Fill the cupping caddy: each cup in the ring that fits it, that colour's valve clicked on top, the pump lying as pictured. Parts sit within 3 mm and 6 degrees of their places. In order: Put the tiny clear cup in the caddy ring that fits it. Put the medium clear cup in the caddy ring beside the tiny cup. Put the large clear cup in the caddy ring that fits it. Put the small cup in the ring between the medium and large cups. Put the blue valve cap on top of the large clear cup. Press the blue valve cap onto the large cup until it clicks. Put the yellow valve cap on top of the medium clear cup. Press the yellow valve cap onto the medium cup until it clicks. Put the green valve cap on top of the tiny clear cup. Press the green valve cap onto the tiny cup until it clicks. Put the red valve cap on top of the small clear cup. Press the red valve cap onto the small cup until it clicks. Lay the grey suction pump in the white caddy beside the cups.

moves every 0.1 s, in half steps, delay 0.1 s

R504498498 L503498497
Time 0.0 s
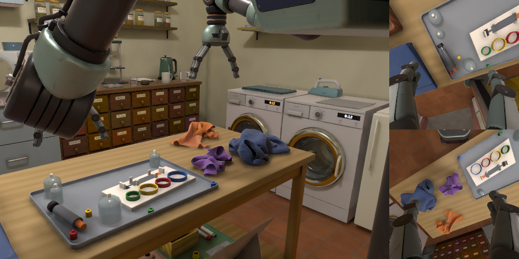C516 R517526495500600500405500468126t500425646i512574647m488574647e562486432 L428559424500600500595500532126t500575645i512426647m488426647e454521352

B502501494
B507503479
B514506460
L503498506 B520507446
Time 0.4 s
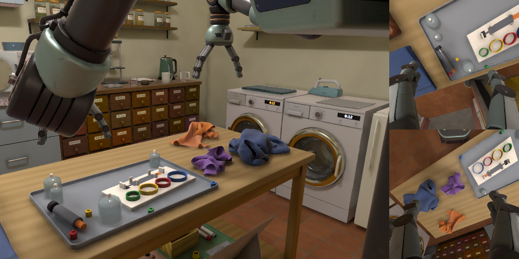C516 R524525498500600500404500473126t500425646i512574647m488574647e565486434 L431558432500600500596499527126t500575645i512426647m488426647e453521359

B521508442
B518507449
B513505463
hold
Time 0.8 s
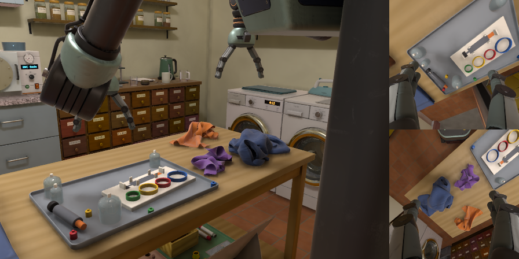C516 R541527511500600499401500486126t500425646i512574647m488574647e573486438 L440559457501600499599500514126t500575645i512426647m488426647e452521378

hold
R502492486 L501494487
hold
hold
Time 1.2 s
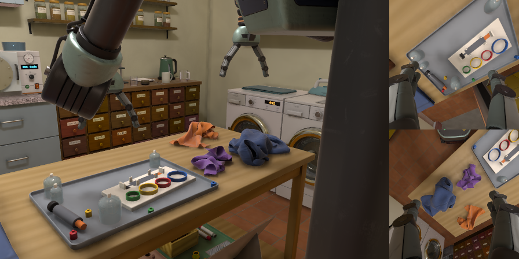C516 R542525508500600500401500487126t500425646i512574647m488574647e574487438 L441558457500600500599500513126t500575645i512426647m488426647e452521381

hold
hold
hold
hold
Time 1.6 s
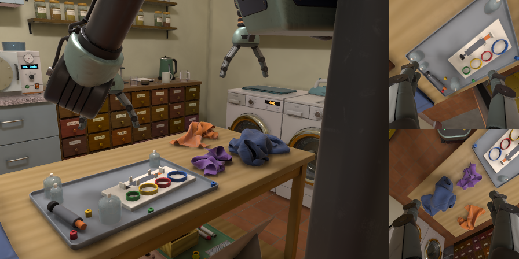C516 R543526510500600500401500488126t500425646i512574647m488574647e574486439 L441559459500600500599500513126t500575645i512426647m488426647e452521382

hold
Lt500499500i500501500m500501500
L496502496t500491500i500509500m500509500
L485510489t500488500i500512500m500512500
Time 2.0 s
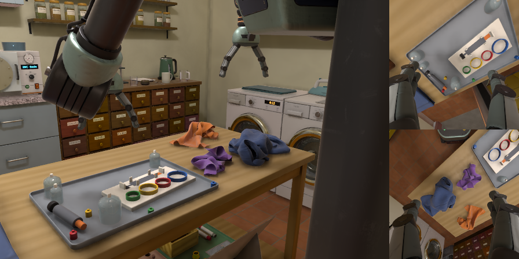C516 R542526509500600500401500487126t500425646i512574647m488574647e574486439 L441558458500600500599500513126t500574646i512427647m488427647e452521382

L466526475500498500500t500489500i500511500m500511500
L447540460500496500500t500492500i500511500m500511500
L432550449500494500500t500493500i500511500m500511500
L425556446501492501500t500494500i500511500m500511500
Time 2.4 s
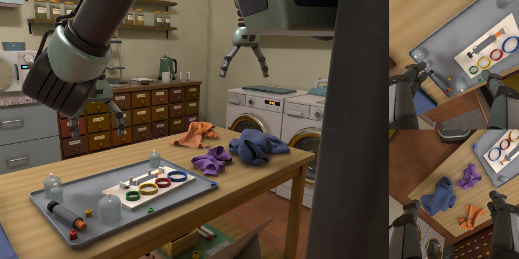C516 R543526510500600500401500487126t500425646i512574647m488574647e574486439 L433565452501600499599500514102t500561646i512442647m488442647e447520376

L425562446501492501500t500494500i500511500m500511500
L425566448501492501500t500493500i500511500m500511500
L434566454500494500500t500493500i500511500m500511500
L443562459500494500500t500492500i500511500m500511500
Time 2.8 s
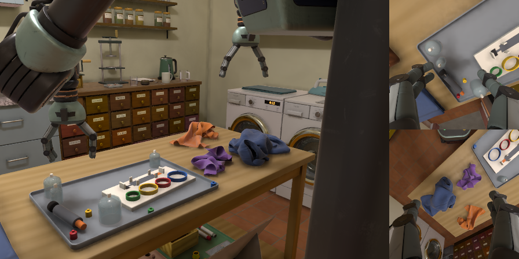C516 R542526510500600500401500487126t500425646i512574647m488574647e574486439 L417579442500600500598500520081t500553646i512455647m488455647e439515366

L460554469t500492500i500511500m500511500
L475544480t500491500i500505500m500505500
L491528489t500491500i500505500m500505500
L498512496500500503500t500491500
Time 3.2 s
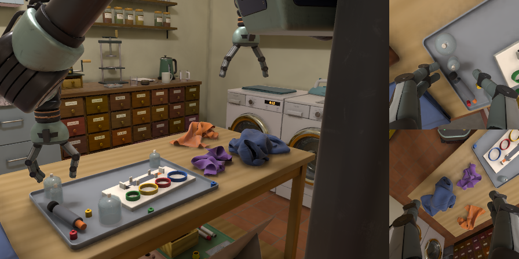C516 R542526510500600500401500487126t500425646i512574647m488574647e574486439 L409590437501600500598499522059t500542646i512465647m488465647e439515365

Lt500497499i500505499m500505499
Lt500485497i500513497m500513497
Lt500496499i500503499m500503499
Lt500486498i500507499m500507499
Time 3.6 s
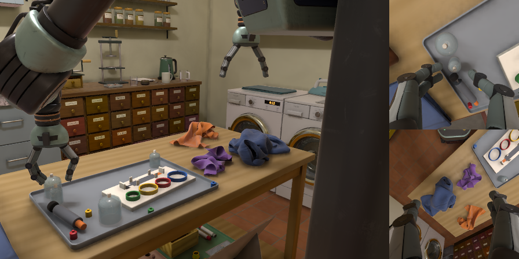C516 R543526510500600500401500487126t500425646i512574647m488574647e574486439 L409591437500600500598500522041t500532645i512473645m488473645e439515365

L503498497t500503501i500493501m500493501
hold
Li500493501m500493501
Lt500500501i500500501m500500501
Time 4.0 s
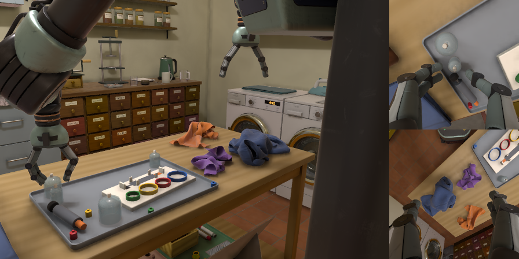C516 R542526510500600500401500487126t500425646i512574647m488574647e574486439 L409591437500600500598500522046t500532645i512469646m488469646e439515365

L503502500500496500500t500496500i500504500m500504500
L504512498500492500500t500495500i500505500m500505500
L504526498500486500500t500495500i500505500m500505500
L503538497500480500500t500495500i500505500m500505500
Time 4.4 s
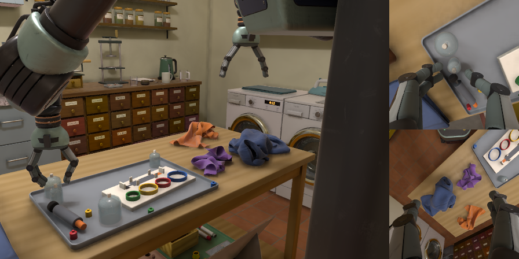C516 R542526510500600500401500487126t500425646i512574647m488574647e574486439 L409593437500600500597500525039t500529645i512472646m488472646e440516365

L503540500501482501500t500495500i500505500m500505500
L501532499501488501500t500495500i500505500m500505500
L504520498t500495500i500505500m500505500
L503508497t500495500i500505500m500505500
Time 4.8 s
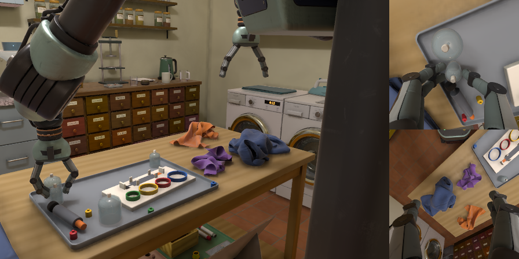C516 R542526510500600500401500487126t500425646i512574647m488574647e574486439 L409601437500600500593500536027t500522646i512478646m488478647e444519369

Lt500501500i500505500m500499500
Lt500496498i500502499m500502499
Lt500489496i500506498m500507498
Lt500483494i500509496m500512496
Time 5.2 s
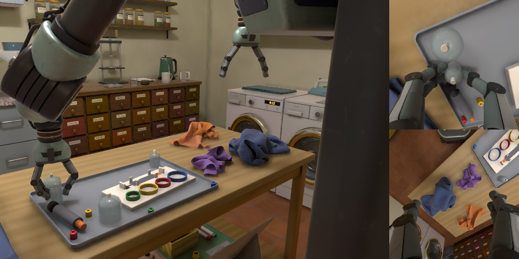C516 R542526510500600500401500487126t500425646i512574647m488574647e574486439 L409602437500600500593500536024t500521645i512480646m488479646e444519369

Lt500488496i500508497m500509497
L503488497
L507476498
L524460500
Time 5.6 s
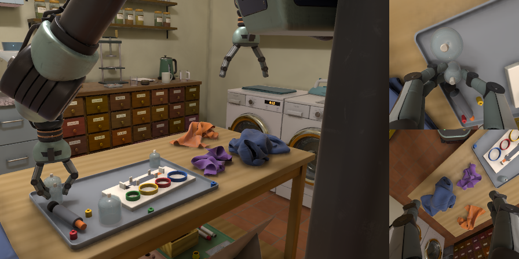C516 R542526510500600500401500487126t500425646i512574647m488574647e574486439 L409600437500600500593500536023t500520645i512481646m488479646e443518368

L551450503
L579454502
L596466504t500488496i500508498m500510498
L606480505t500486495i500510497m500511497
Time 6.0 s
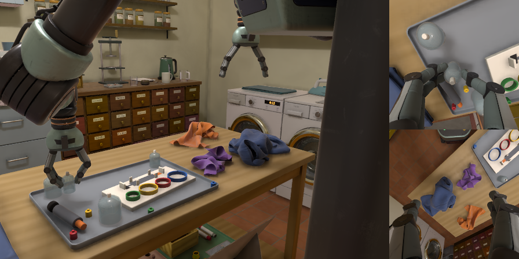C516 R542526510500600500401500487126t500425646i512574647m488574647e574486439 L423592437499600500593500536023t500520645i512481646m488479646e444520361

L608490506m500512497
L609496505m500512496
L609498505
L599498504
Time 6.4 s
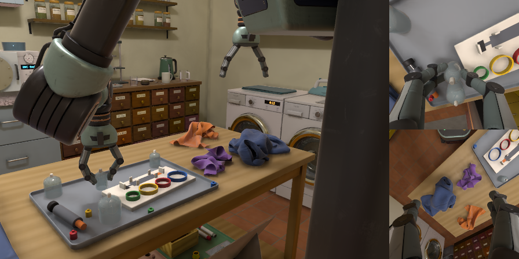C516 R542526510500600500401500487126t500425646i512574647m488574647e574486439 L445591439500600500593500536023t500520645i512481646m488479647e456528359

L588500504
L568506502t500485494i500511496
L545516501m500513496
L523518499
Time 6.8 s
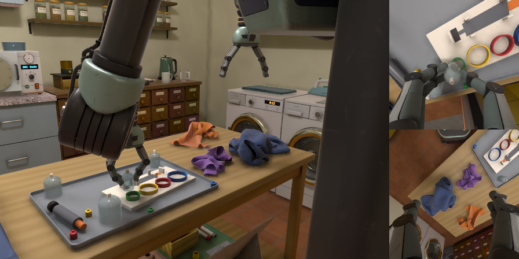C516 R543526510500600500401500487126t500425646i512574647m488574647e574486439 L460592439500600500593500536022t500520645i512481646m488479646e469533360

L507510498
L501502499
L501500499
hold
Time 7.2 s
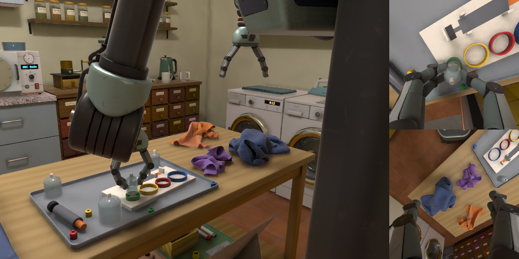C516 R542526510500600500401500487126t500425646i512574647m488574647e574486439 L460594439500600500593500536022t500520645i512481646m488479646e470534360

hold
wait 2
L503502497
L503508497
L503510497
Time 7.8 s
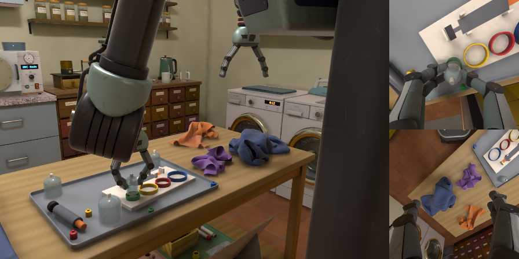C516 R542526510500600500401500487126t500425646i512574647m488574647e574486439 L461594439500600500593500536022t500520645i512481646m488479646e470534360

L503510500
L503510497
L501508499
L501510499t500484494i500507498m500515495
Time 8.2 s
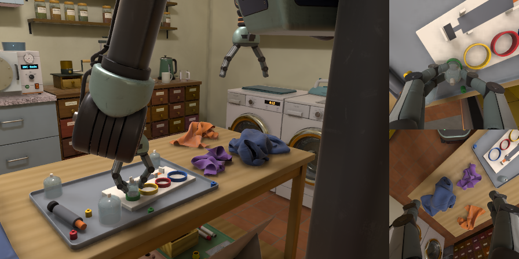C516 R542526510500600500401500487126t500425646i512574647m488574647e574486439 L461597439500600500593500536022t500520645i512483645m488478647e471534360

hold
L503502497
hold
hold
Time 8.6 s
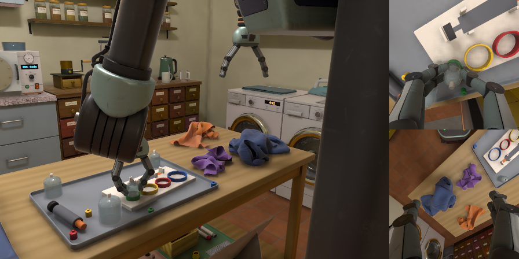C516 R542526510500600500401500487126t500425646i512574647m488574647e574486439 L461599439500600500593500536022t500519645i512483645m488478647e471534360

hold
hold
hold
L504496496
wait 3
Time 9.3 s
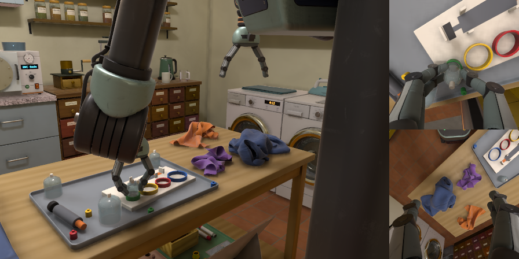C516 R542526510500600500401500487126t500425646i512574647m488574647e574486439 L461598439500600500593500536022t500519645i512482645m488478647e472534360

L504498496497500500500
L504496496493500499500
L504496496489500498500
L504498496487500499500
L504500496490500499500
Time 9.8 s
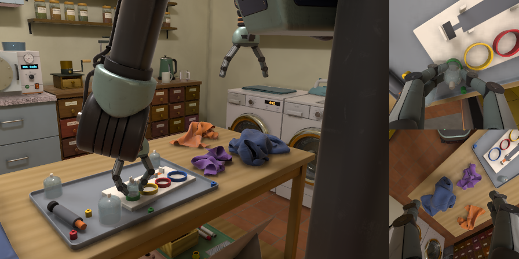C516 R542526510500600500401500487126t500425646i512574647m488574647e574486439 L461598439501600495593501535022t500519645i512482645m488478647e472534364

L504502493
L504506493497500500500
L504508493
L503496497500500500500
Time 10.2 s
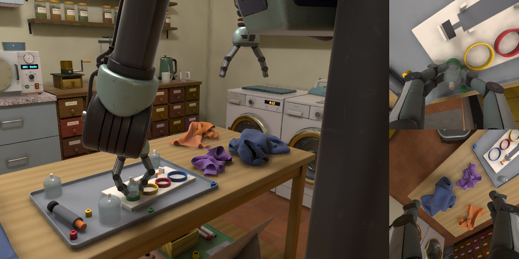C516 R542526510500600500401500487126t500425646i512574647m488574647e574486439 L461599439501600492594502535022t500519645i512482645m488478647e473534365

L503494494
hold
hold
hold
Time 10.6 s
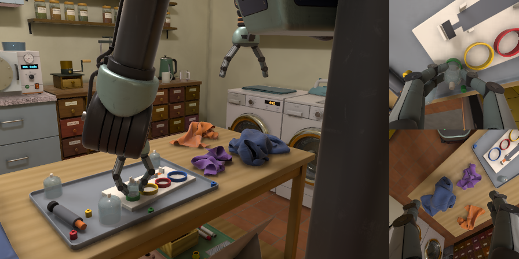C516 R542526510500600500401500487126t500425646i512574647m488574647e574486439 L461598439501600492594502535022t500519645i512482645m488478647e473534365

hold
L503500494497500500500
L503500494493500499500
L504498496490500496500
L503498497488500495500
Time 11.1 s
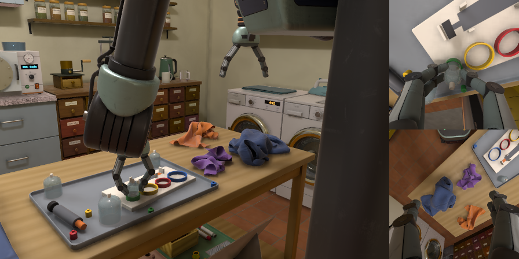C516 R542526510500600500401500487126t500425646i512574647m488574647e574486439 L461598439501599490594503535022t500519645i512482645m488478647e473534366

L503500497488500495500
L504500496
L503502494496500499500m500516494
L504506493
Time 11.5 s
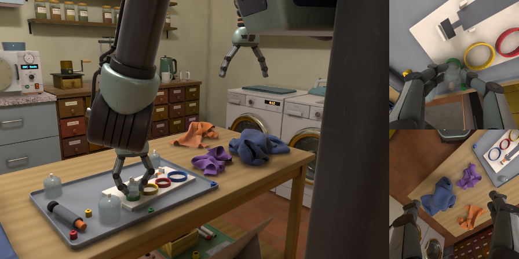C516 R542526510500600500401500487126t500425646i512574647m488574647e574486439 L461599440504599484594502535022t500519645i512482645m488478647e473534370

L504506493
hold
L503498497500500500500
L503496494
